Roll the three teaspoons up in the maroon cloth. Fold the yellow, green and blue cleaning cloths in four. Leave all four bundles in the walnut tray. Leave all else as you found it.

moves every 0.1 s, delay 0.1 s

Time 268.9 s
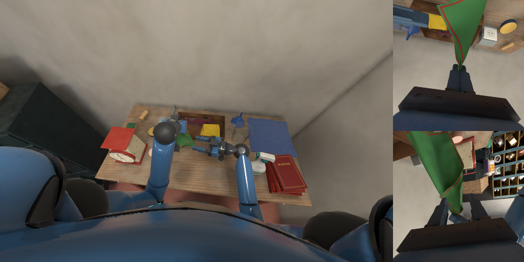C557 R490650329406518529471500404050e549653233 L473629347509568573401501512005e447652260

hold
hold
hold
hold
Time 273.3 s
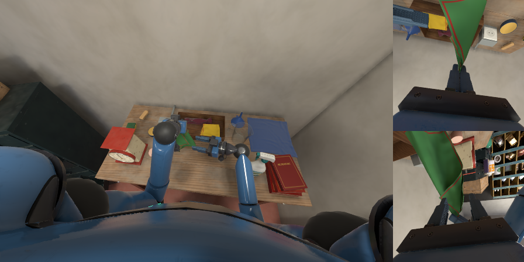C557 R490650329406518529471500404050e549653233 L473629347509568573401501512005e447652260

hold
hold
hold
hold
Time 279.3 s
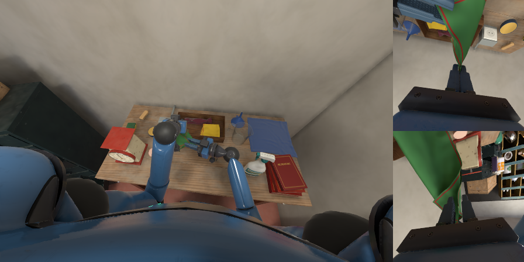C557 R480650330409518538461500408006e549653231 L473629347509568573401501512005e447652260

hold
hold
hold
hold
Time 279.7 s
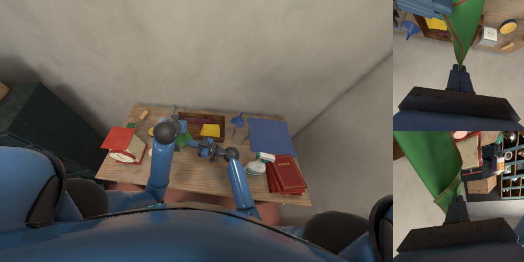C557 R480650330409518538461500408002e549653231 L473629347509568573401500512005e447652260

hold
hold
hold
hold
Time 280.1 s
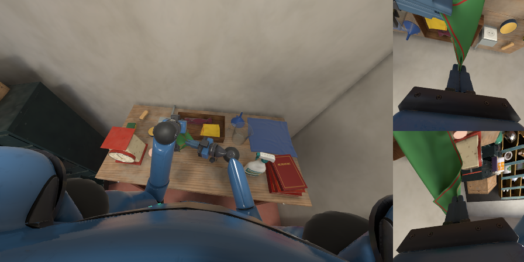C557 R480650330409518538461500408002e549653231 L473629347509568573401501512005e447652260

hold
hold
hold
R502498500 L500500500500500500540
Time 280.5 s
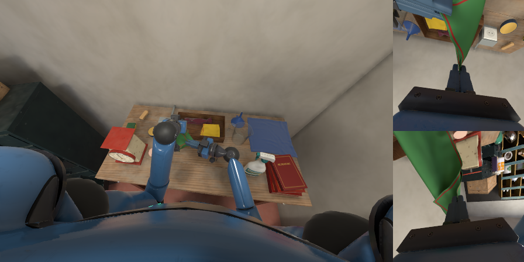C557 R480650330409518538461500408002e549653231 L473629347509568573401501512005e447652260

R503495500500501500500 L499500500
R505490500499502499500 L498499499
R506486500499503499500
R507484501499504499500 L498499499500499501500
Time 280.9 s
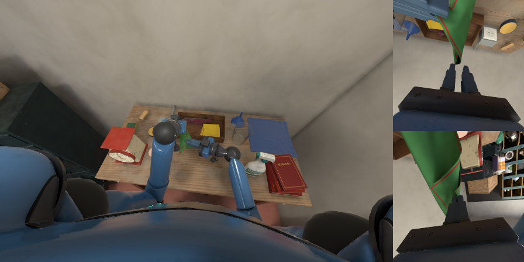C557 R482647330410519540459500409002e550653230 L473628347509568573401501512033e447652260

R507485501500503498500 L498499499
R506488501500502499500
R504493501 L499500500
R501497500500501500500
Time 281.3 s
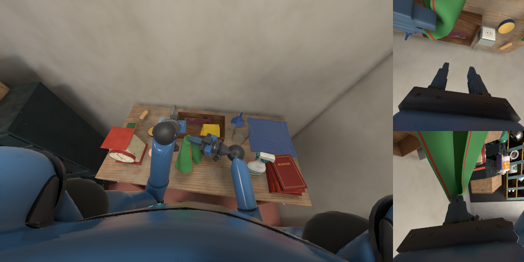C557 R484641331412520544456500410002e549653230 L472628347508568573401500511045e447652260

hold
hold
hold
hold
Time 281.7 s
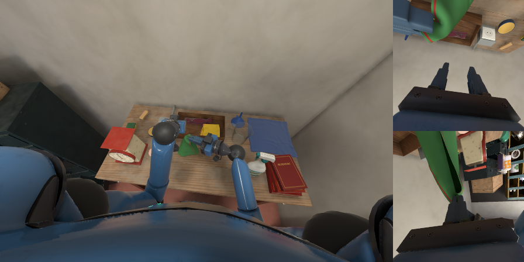C557 R485641331413520544455500411002e550653230 L472628347508568573401500511045e447652260

hold
hold
hold
hold
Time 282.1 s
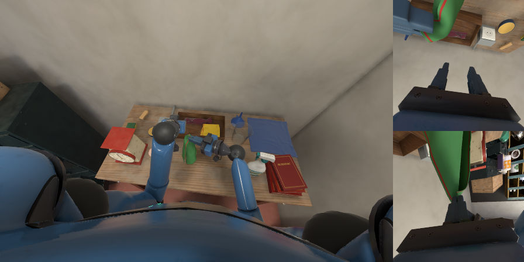C557 R485641331413520544455500411002e549653230 L472628347508568573401500511045e447652260

hold
hold
hold
hold
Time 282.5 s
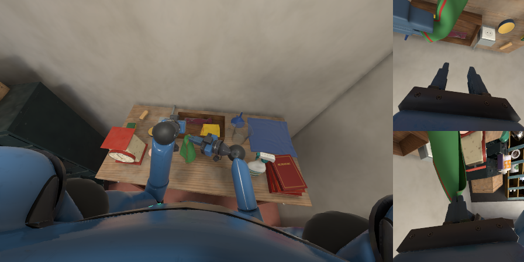C557 R485641331413520544455500411002e549653230 L472628347508568573401500511045e447652260

hold
hold
hold
hold
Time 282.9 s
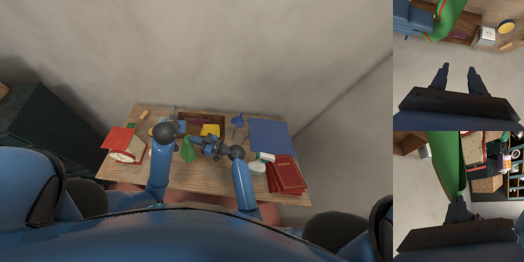C557 R485641331413520544455500411002e549653230 L472628347508568573401500511045e447652260

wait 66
R501499500
R503498501499502499500 L498501501500501500500
R505496501499504498500 L495503502501502500500
R509493501498507497500 L490506503502504499500
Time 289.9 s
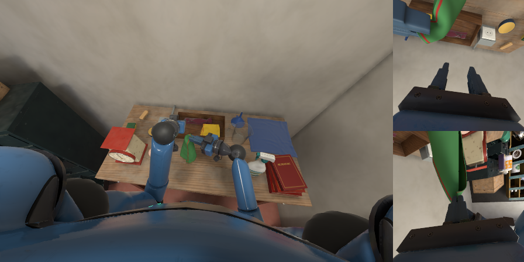C557 R486640331414522546452500412002e549653229 L471629348509567573401500513045e446652259

R513490502497510495500 L486509504503506499500
R514489503496512494500 L485509505504506499500
R514489503496512495500 L486510506504506499500
R515490503496512496500 L489511505504507499500
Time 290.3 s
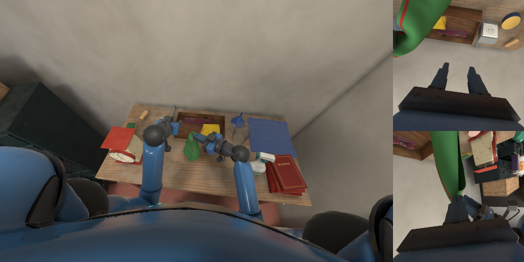C557 R492636332425531558438499421002e550652228 L465633350517563575402500522045e442653251

R515492504496512496500 L493512503504507499500
R514494504496512496500 L497513500504507499500
R514496504496512496500 L500514498504507498500
R514496504496512496500 L501514497504507498500
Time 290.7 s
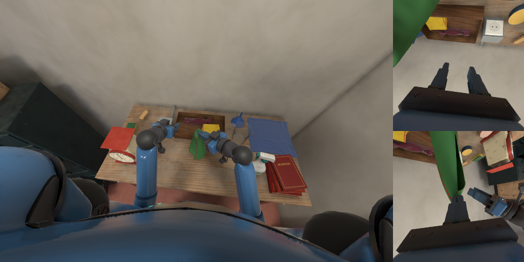C557 R498633334439540569425499434002e550652228 L463639350527558577406501533045e441653242

R513496504495512497500 L501513497504507498500
R513497504495512497500 L502514498504508498500
R514497504495512496500 L502514498505508498500
R514497504495512496500 L502515497504507498500
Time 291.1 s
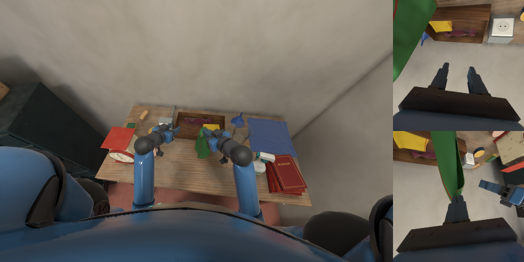C557 R505632336455548575414499449002e550653231 L464646349538552576410501544045e441652234

R514497504495512497500 L502514497504507498500
R514498503495512497500 L504514496505508498500
R513498503496512498500 L505515495504508498500
R514498503496513498500 L507516494504509497500
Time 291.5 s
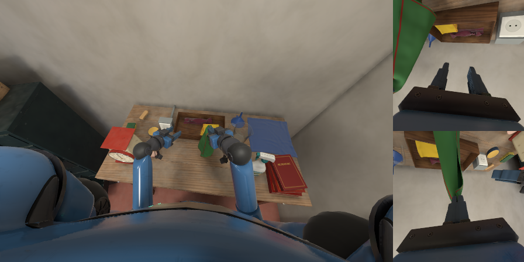C557 R511631337471555578406499466002e548653236 L466652348548546574416500554045e443651229

R514499503496513499500 L509517493505510496500
R513499503496513499500 L510517492505510496500
R513499503496512499500 L510516492504510496500
R514499503496512499500 L510516492504510495500
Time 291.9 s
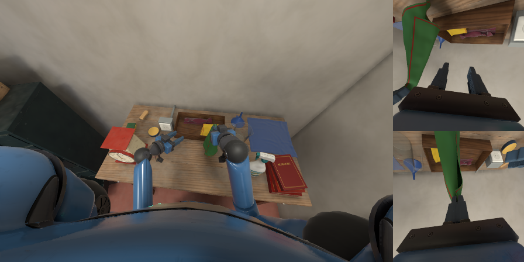C557 R517630339487560579401499485002e546652241 L470660345562538569425501566045e444650226

R514500503496513499500 L510517491505509495500
R513499503496513500500 L511517491505509496500
R513499502496512500500 L511516491504510496500
R512500501497511499500 L513514490504509496500
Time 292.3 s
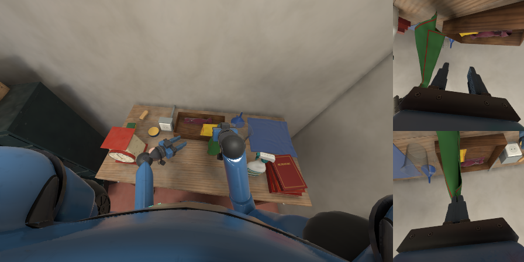C557 R523630340503565576400499504002e543652247 L475667341574528561436501577045e445650226

R510500501498510499500 L516513488503508497500
R509499501498509500500 L519513486502508497500
R509499501498508501500 L519512486502507496500
R509500501498508500500 L520512486502507496500
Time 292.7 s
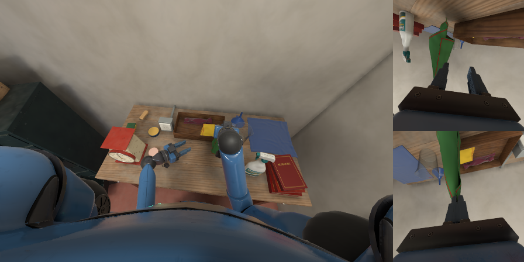C557 R527630341513567573402500518002e541651251 L483673335582521553445500584045e444650225

R508500501499508500500 L520512486502507497500
R508500501499507500500 L520512486502507497500
R508499501498507500500 L518511486502507497500
R506499500499506500500 L514508490501506498500
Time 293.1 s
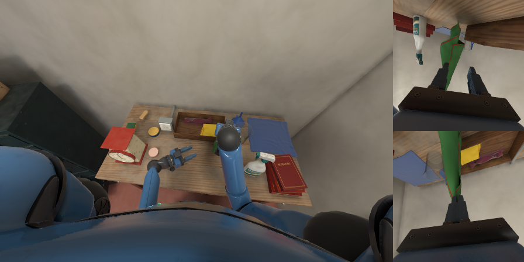C557 R531630341520569570404500528002e540651252 L490678330587516546453500588045e443650225

R504500500499504500500 L508505494501503499500
L504502497
hold
hold
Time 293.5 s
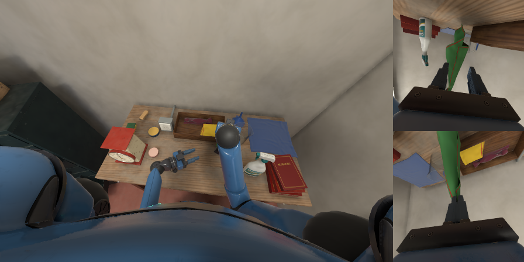C557 R532630341523570568405501532002e540650254 L494680327589514543457500590045e441650225

hold
hold
hold
hold
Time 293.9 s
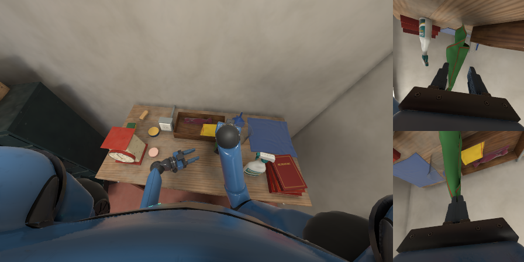C557 R532630341523570568405500532002e540650254 L494680327589514543457500590045e441650225

hold
hold
hold
hold
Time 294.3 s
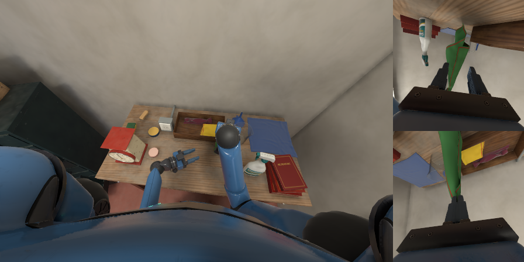C557 R532630341523570568405500532002e540650255 L494680327589514543457500590045e441650225

hold
hold
hold
L501501500500500500490
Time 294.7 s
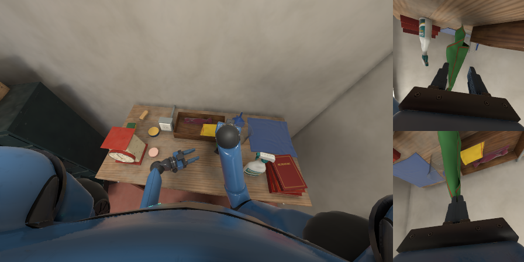C557 R532630341523570568405500532002e540650254 L494680327589514543457500590045e441650225

R500500500501502500500 L503501501
R499499500501504500500 L505502502499499500500
R499499501501505500500 L506503503499498501500
R499500501501506500500 L507503503
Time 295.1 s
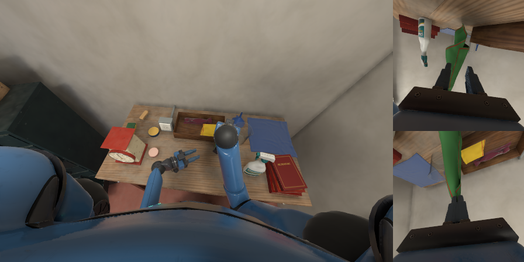C557 R532630341527569567407500537002e539650255 L496681328589515544456500590035e441650226

R499500501501506499500 L508503504500498501500
R500499501501506499500 L508503504
R500499501501506499500 L507503503499498501500
R499500501501506500500 L507503503499497501500
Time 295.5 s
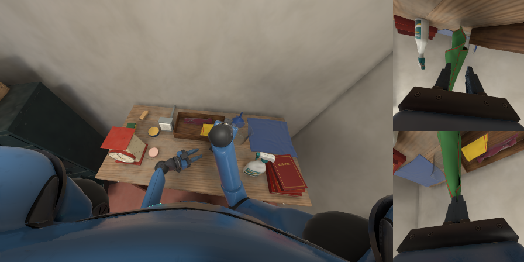C557 R532630342534568566411501545002e537649256 L499682330587517546453500588035e439650227

R499500500501506500500 L508502503
R499499500501506499500 L507502503500498501500
R499499501501506499500 L507503504499498501500
R499499501501506500500 L508503504499498501500
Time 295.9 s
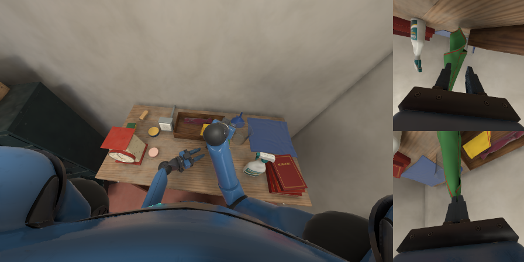C557 R531630342539566564415500552002e536649257 L502684331585518549450500587035e438650227

R500500501501506500500 L507503504500498501500
R500500500501506499500 L507503503500498501500
R499499500501506499500 L508503503499498501500
R499499501501506500500 L507503503499498501500
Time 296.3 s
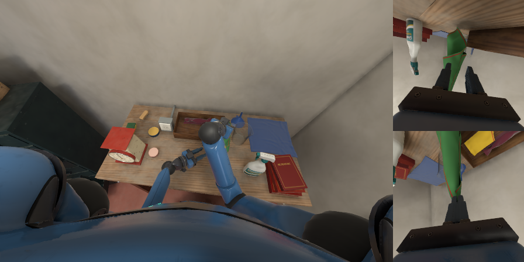C557 R531630342546565561420500560002e534648259 L506685333584519551448500585035e437651229

R499500501501505500500 L507503503500498500500
R499500500501504500500 L505502502500498500500
R500499500500503500500 L503501501
hold
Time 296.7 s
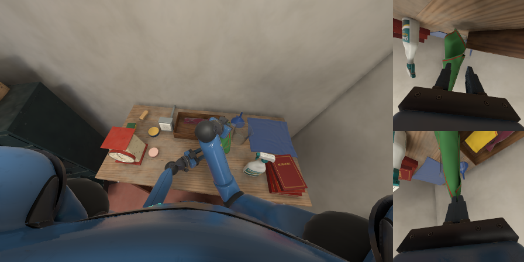C557 R531629343550564558425499566002e532647261 L508686334582520553445501584035e436651230

hold
L500500500
hold
hold
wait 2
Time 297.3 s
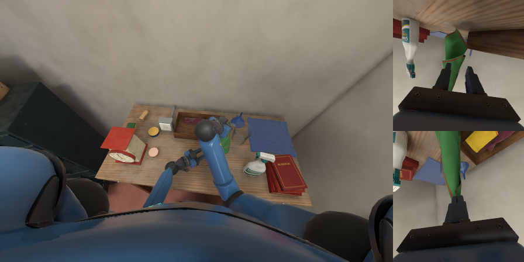C557 R531629343550565557425499566002e532647261 L508686334582520553445500584035e436651230

hold
hold
hold
hold
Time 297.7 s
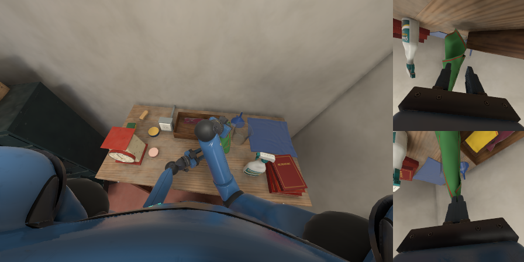C557 R531629343550565557425499566002e532647261 L508686334582520553445500584035e436651230

hold
R500500500501500500500
R500500499501501502500
R500500499502501504500
R500500500503501506500
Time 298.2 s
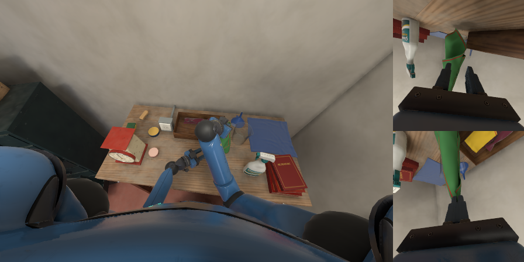C557 R531630343549565558426496567002e532648260 L508686334582520553445500584035e436651230

R501500500504502507500
R501499499504502507500
R500500499503501507500
R500500499503501507500
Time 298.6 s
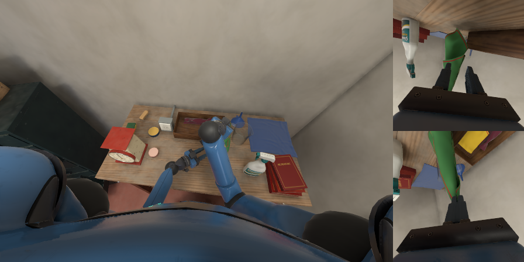C557 R531630342543567561428484568002e534648259 L508686334582520553445500584035e436651230

R500500500504501506500
R500500500504501506500
R500499500503502507500
R501499499503502507500
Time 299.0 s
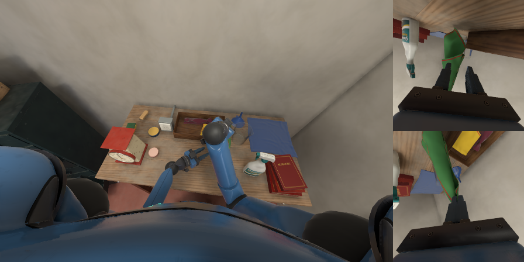C557 R531630342537568563432474568002e535649258 L508686334582520553445500584035e436651231

R501500499504501507500
R500500500504501507500
R500499500503502507500
R500499499503501507500
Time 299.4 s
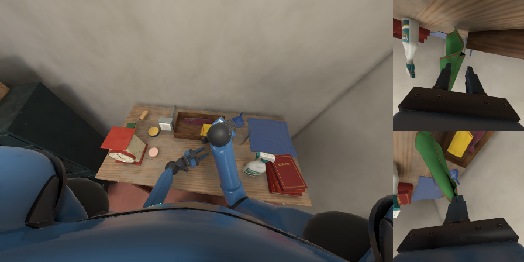C557 R531630342532568566436464568002e537649257 L508686334582520553445500584035e436651231

R500500499504501507500
R500500500504502506500
R500499500503501506500
R501499500503501507500
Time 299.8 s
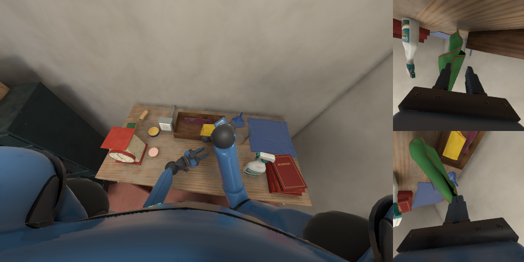C557 R531629342526567569442453567002e539650254 L508686334582520553445500584035e436651231

R501500499503502507500
R500500499502502507500
R500500500501501507500
R500500500501501508500
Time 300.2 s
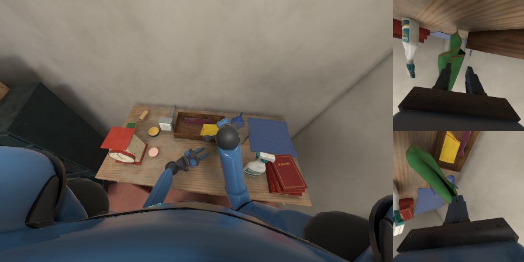C557 R531630342520568571450445567002e540651253 L508686334582520553445500584035e436651231

R500500500501502508500
R501499499501502507500
R501499499
hold
